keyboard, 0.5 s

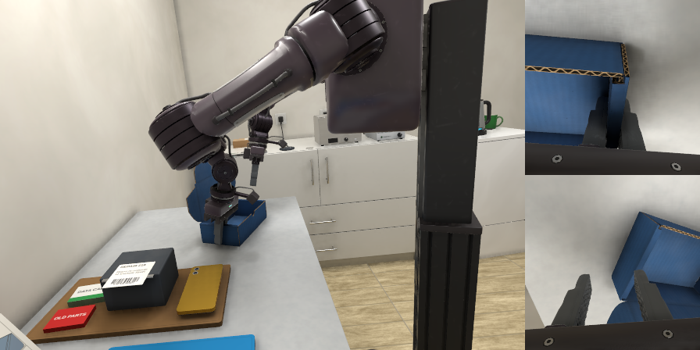R -62 300 1051, -22 95 -23, 7 -22 -97, 44. L -159 388 817, -20 98 7, -37 -1 -93, 9. Base. Camera 1227, -3 26 97, 100 10 0

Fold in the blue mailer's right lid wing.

R> a12 r4 w25 k7 q17 j9 L> x9
